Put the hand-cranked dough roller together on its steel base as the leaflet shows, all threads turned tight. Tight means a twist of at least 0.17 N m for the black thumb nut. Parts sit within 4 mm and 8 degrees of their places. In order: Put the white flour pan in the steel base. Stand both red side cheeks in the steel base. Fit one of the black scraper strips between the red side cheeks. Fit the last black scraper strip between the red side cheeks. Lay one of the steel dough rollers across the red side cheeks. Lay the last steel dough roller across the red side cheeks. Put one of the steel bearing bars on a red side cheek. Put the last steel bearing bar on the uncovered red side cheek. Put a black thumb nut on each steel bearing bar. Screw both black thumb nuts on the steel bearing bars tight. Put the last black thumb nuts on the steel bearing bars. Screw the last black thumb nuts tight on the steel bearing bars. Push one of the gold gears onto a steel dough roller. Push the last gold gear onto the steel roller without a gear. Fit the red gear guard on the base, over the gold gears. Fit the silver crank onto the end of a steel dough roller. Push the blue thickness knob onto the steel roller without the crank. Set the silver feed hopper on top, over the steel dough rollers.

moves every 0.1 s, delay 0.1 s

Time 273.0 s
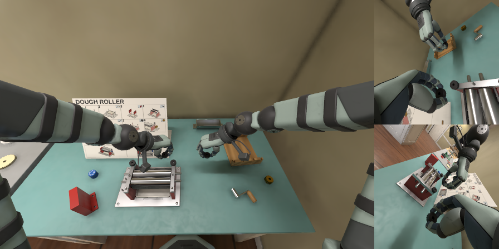C546 R519620323500600499401501515016t512524604i520554605m505554604r492536547e572522279 L477620323499600501425500434016t512475604i521447605m504446604r491464547e443515269

hold
hold
hold
Lt505474489
R499499500 L498500499
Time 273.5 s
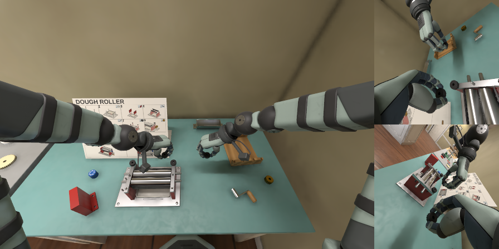C546 R519620323500600499401501515016t512525604i521554605m505554605r492536547e572523280 L477620323500600501425500434016t512475604i521447605m504446604r491464547e443515269

hold
Rt503522492
R499500499
Lt501473488i497514495m501512494
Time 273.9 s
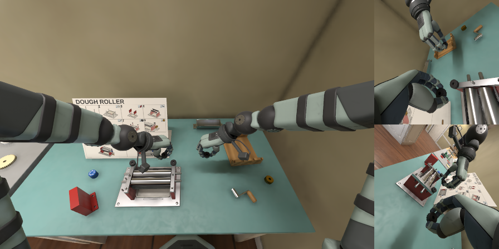C546 R519620323500600499401501515016t512525604i521554605m505554605r492536547e572523280 L477620323500600501425500434016t515475604i521447605m504448604r491464547e443515270

hold
Rt503521492m500491496 B495507500
B486518500
L497499498 B477530499
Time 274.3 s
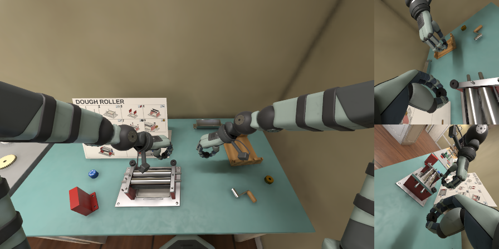C546 R519620323500600499401500515016t512525604i521554605m505554605r492536547e569522277 L476620322499600500425499434016t514475604i520446605m505447604r491464547e440515267

R494497494501500499500 B470539499
Lt500474489 B465546500
B463548500
R501500501 B465546500
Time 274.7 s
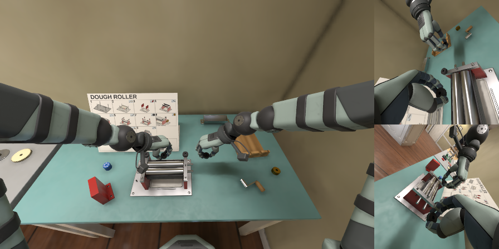C546 R519620323501600500401501515016t512525604i521554605m505554605r492536547e569522278 L476620322500600501425500434016t514475604i520446605m505447604r491464547e440515267

B470539500
B478530500
B487517500
Lt500475490
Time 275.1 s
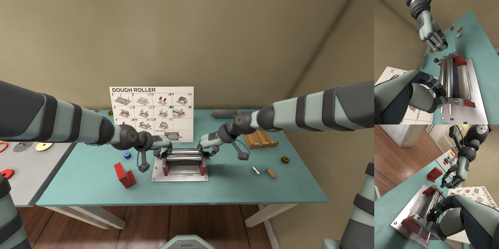C546 R520620324501600500401501515016t512525604i521554605m505554605r492536547e573523281 L477620324500600501425501434016t513475604i520446605m505447604r491464547e444515271

hold
hold
hold
hold
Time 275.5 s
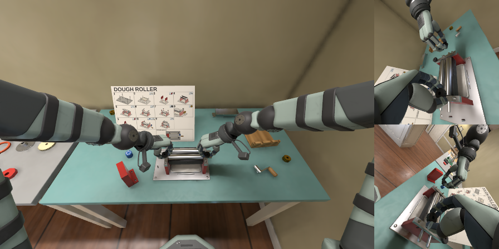C546 R519620323500600499401500515016t512525604i521554605m505554605r492536547e571523279 L476620323499600500425500434016t512476604i520447605m505447604r491464547e442515269

Lt502475490i498512495m500512494
hold
hold
hold
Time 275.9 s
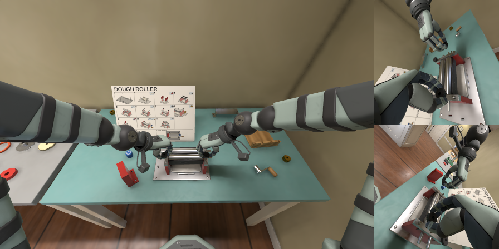C546 R519620323501600500401501515016t512525604i521554605m505554605r492536547e572523280 L477620323500600501425500434016t512476604i520447604m505446604r491464547e443515270

Lt503473489i497513495m500513494
hold
R500504498500500501500 L499505498499501498500
R501510498501501502500 L499511498497501496500
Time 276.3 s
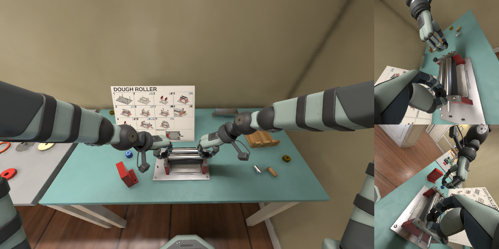C546 R519620323501600500401501515016t512525604i521554605m505554605r492536547e572523280 L477620323500600501425500434017t512476604i520447604m506446604r491464547e442515270

R501515499500501502500 L500515500
R501514500500500501500 L500515500
R501509500 L500510499
hold
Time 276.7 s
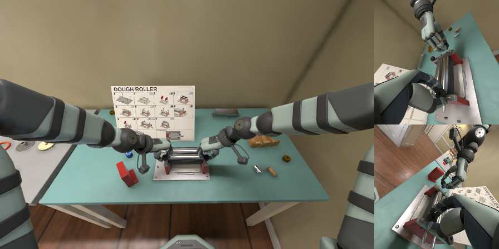C546 R520626323498600500401498516016t512525604i521554605m505554605r492536547e573526283 L477626323503600498424501435017t512476604i519447604m506446604r491464547e441519276

Lt504472488
R499499498t504521492i497487495
hold
hold
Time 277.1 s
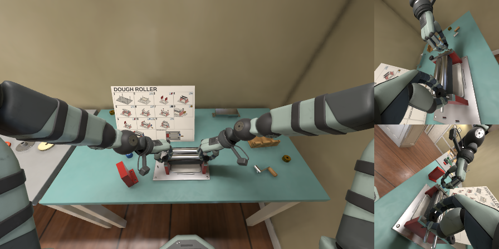C546 R520626323498600500401498516017t513525604i520554605m505554605r492536547e573526284 L477626323503600498424501435017t512476604i519447604m506446604r491464547e441519276

hold
Rt503523491m500491496
hold
hold
R499501499 L500501498499500500500
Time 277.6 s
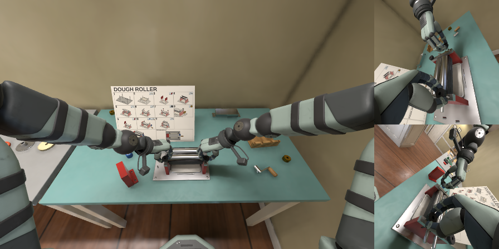C546 R519626323498600500401498516017t513524604i519554605m505554604r492536547e573526284 L477626323503600498424501435017t512476604i519447604m506446604r491464547e441519276

R499503499499500500500 L500504498
R499504499 L500505499499500500500
R500504499 L500504499
R500505498 L500504499
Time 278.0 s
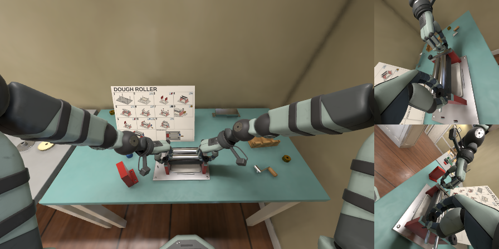C546 R519627323498600499401499516017t513524604i519554605m505554604r492536547e572527284 L477628322503600496424500435017t512476604i519447604m506446604r491464547e441520277

R500506498t501523491i498486495 L500505498
L500504499
hold
hold
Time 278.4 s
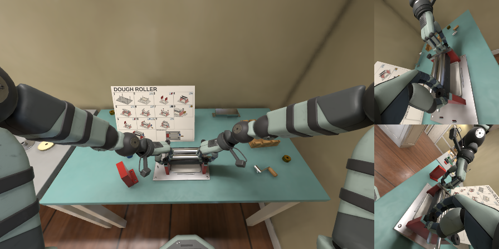C546 R519629323498600499401499516017t513525604i519554605m505554604r492536547e572528286 L477630322503600496424500435017t512476604i519447604m506446604r491464547e441521279

hold
hold
R500500499500511500500 L500500499500511500500
R500500499500523500500t502522492i498487495m500491497 L500500499500523500500
R500500499500538500500 L500500500500538500500t504471488m499514494
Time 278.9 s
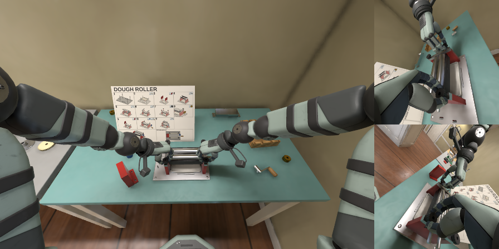C546 R519629323498600499403499526017t511525604i519554605m505554604r492536547e572527284 L477630323502600496418500442017t512476604i519447604m506446604r491464547e439522280

R500500499500548500500 L500501500500548500500
R501500499500551500500e472485491 L500500500500551499500
R501500499500548500500t505524491i498486495m499489496e471490495 L500500500500549499500
R501500499500546500500t505527489i498484494m499487495e468495500 L501500499500546500500
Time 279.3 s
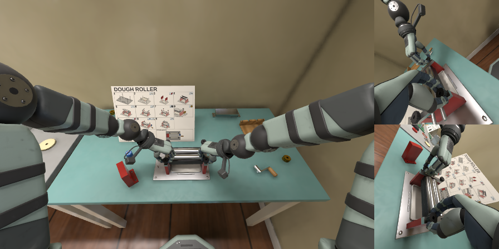C546 R519629323499600500439499579017t511525604i519554605m506555605r492536547e564521280 L477630323500600495400501504017t514476604i519446605m506447604r491464547e438530288

R501499499501544500500t506529487i498483494m499486494e459497502 L501500499500544500500t501473488
R501499499500544500500i498483493e450500502 L501500499500544500500
R501499499500547500500t505529487e448505502 L501500499500547500500
R500499499500552500500t504528488 L501500498500550500500
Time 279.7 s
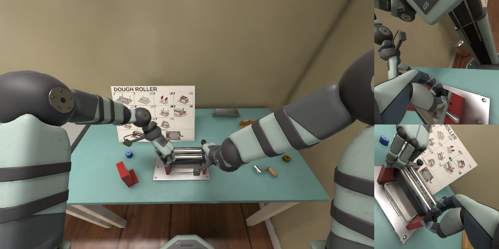C546 R520629323499600500498500600016t512525604i521554605m505554605r492536547e545521280 L477630323498600496423501564016t515475604i519446605m506447604r491464547e446538295

R500499499501555500500e449513499 L501500498501552500500
R500499500501554500500t505526489i496484494m500488495e466519509 L501500498501552500500
R500499499501537500500e486517514 L501499499500536501500
R501499499500515500500t506525490i497486495
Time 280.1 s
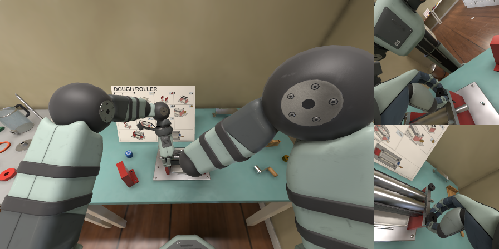C546 R519629323501600501566499575016t511525604i520553605m506554605r492536547e531526282 L477629323496600499485501599016t515475604i519446605m506447604r491464547e459544297

Rt505523491i498487495m499490496 L500500499500502500500
Rt503517494i498490496m499493497 Lt499473488
Ri498489496
Rt503518494
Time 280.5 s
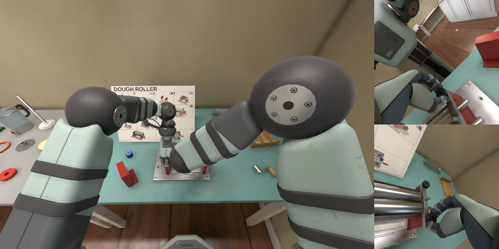C546 R519629323501600501570499571017t512524604i520554605m506554605r492536547e530527283 L477630323496600499491501600016t515475604i519446605m506447604r491464547e460544297

Rt502516495i498490497 Lt499478491i499512496m499511495
R500499499500499500500t501506499i499496499m500497499 L500499499500498500500t499491498i500505499m499505499
R500499499500496500500t500500499i500501500m500501500 L500499499501496500500t501500500i500499500m501500500
R500499499500489500500t500499500 L500500499501489500500t500501500m501500500
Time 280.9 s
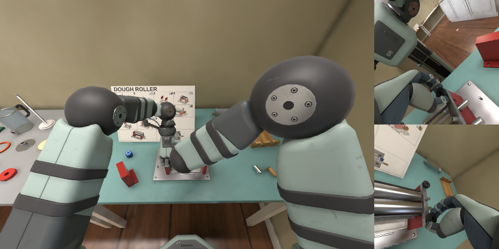C546 R519629323501600501570499572018t512523604i519554605m506554605r492536547e531526283 L477629323496600498489501599017t514476604i520445605m505446605r491464547e459544297

R501499499500481500500i500501500m500501500 L500500499500481500500i499499500m501499500
R501500499500469500500i500501500m500501500 L500499499500469499500t500500499i499499500
R501500499500460500500t500498500i500503500m500503500 L500499500500460499500t500502500i499498500m500498500
R501499498500455500500m500504500 L499499500500455499500t501502500i499497500m500497499
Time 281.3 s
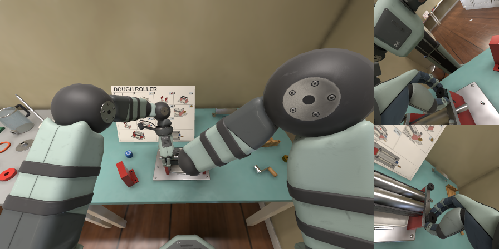C546 R520629323501600501541499591022t513521604i520556605m505556605r492536547e539523282 L477629323497600498457501590022t514478604i520443605m506444605r491464547e450541296

R501499498500454500500t500498500m500503500 L500499500500454499500
R501499499500455500500r500499503 L500499499501455500500i500499500
R501500499500456500500r500498505 L500499499501456500500t500502500r500501502
R501500499500457500500r500498506 L500499498501458500500t499501500m499500501r500501504
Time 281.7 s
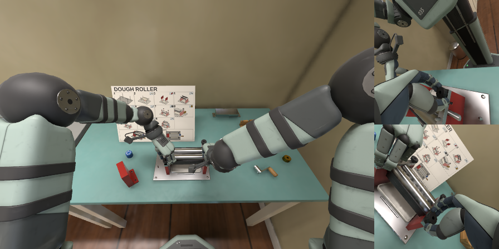C546 R519629323500600500478500598027t513520604i520559605m505559605r492535548e566525285 L477630323499600497411500545026t515480604i519441605m506441604r491464547e441533291

R501500500500455500500r500499505e562523498 L500499498501456500500i501501500r501502505
R500499500500451500500r500500504 L499499498501452500500t498500500i501500500m499500501r501501505
R499499499500447500500 L499499498501449500500r500501504
R499499499500445499500 L499499498501446500500r500500503
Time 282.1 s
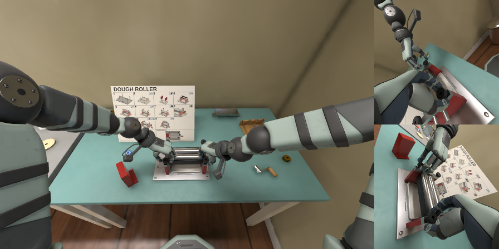C546 R519629323499600499423500564027t513519604i520559605m505559605r492534554e586534284 L477629323500600497402500480027t513481604i520441605m505441605r492466553e437525282

R500500500501444499500 L500500499501446500500r500500502
R500500500501446500500 L500499499501447501500
R500500499500448500500 L500499499501449501500r500500501e539487484
R500499499500451500500 L500499499501451500500e534493488
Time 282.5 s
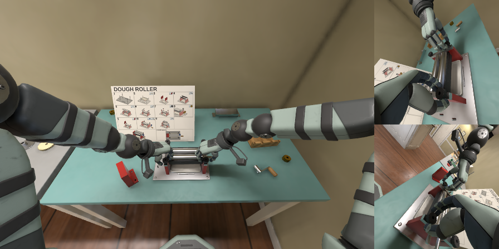C546 R519629323500600500400500491027t513519604i520559605m505559605r492534555e582537290 L477629322500600498443499418027t513481604i520441605m505441605r492466555e450518275

R499500499500454500500 L500499499501454500500e531499493
R499500499500453499500 L500499499500453500500e532505498
R499500498500450499500 L501499500500449501500e527511507
R499499498500447500500 L501499500500446501500e520518519
